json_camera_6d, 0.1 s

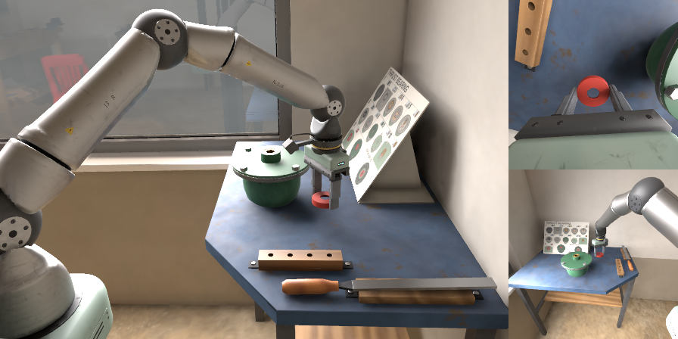R 164 64 991, 5 91 42, -43 -36 83, 58. Camera 553, -5 -91 -41
{"arm": {"position": [0.164, 0.064, 0.991], "rotation": [-0.899, 0.227, -0.374, -0.434, -0.357, 0.827], "gripper": 0.058}}

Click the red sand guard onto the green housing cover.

{"arm": {"position": [0.143, 0.015, 0.995], "rotation": [-0.900, 0.224, -0.374, -0.432, -0.356, 0.828], "gripper": 0.048}}
